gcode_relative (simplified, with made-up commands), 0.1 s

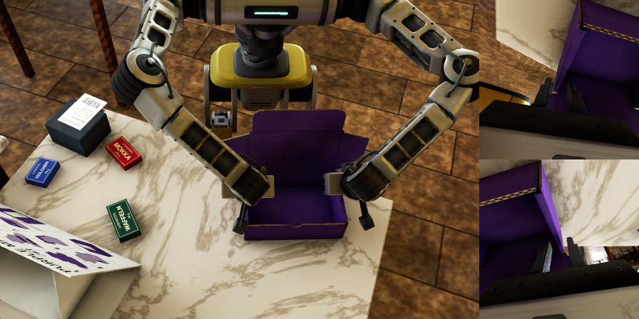R 381 -55 83, -54 -1 -84, 2 -100 0, 30. L 376 170 88, -54 -1 -84, 3 -100 0, 30. Base. Camera 984 -91 987, -61 2 -80, 1 100 2

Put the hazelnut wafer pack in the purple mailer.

T1 G91 G1 X0.0 Y-0.3 Z4.9 A-0.3 B0.1 C0.0 S30.4
T2 G91 G1 X0.5 Y0.7 Z3.3
